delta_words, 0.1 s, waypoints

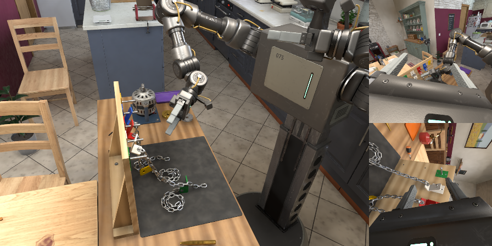R -38 569 746, -44 34 -83, 9 -90 -42, 74. L 239 235 685, -86 7 50, 49 33 81, 110. Base. Camera 872, 1 60 80, 100 -2 0

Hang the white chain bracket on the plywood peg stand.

R left 3 near 3 tipaway 0 L left 1 away 1 B500500500
